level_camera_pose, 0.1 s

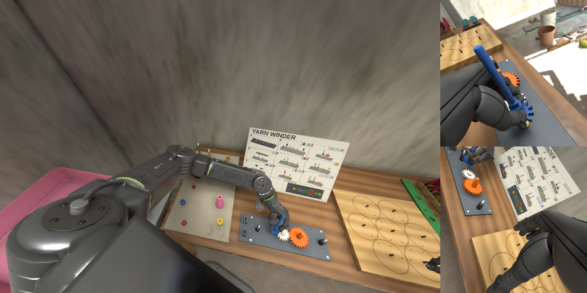R 571 491 -3, 0 100 0, -43 0 90, 81, tips 13 -10 103, 18 89 104, 3 90 105, -11 90 102, -24 88 86. L 213 623 168, -11 90 -42, -96 1 27, 10, tips 12 -26 104, 20 -47 105, 5 -51 105, -9 -36 47, -18 -35 43. Base. Camera 700, 0 72 70, 100 0 0
R643623249500600500457500590081t500500500i500500500m500500500r500500500l500500500 L553656292489590458404501527010t500500500i500500500m500500500r500500500l500500500 B500500500

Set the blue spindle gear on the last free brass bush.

L553657292493593464403503526000t502488497i499506498m499508496l501501501
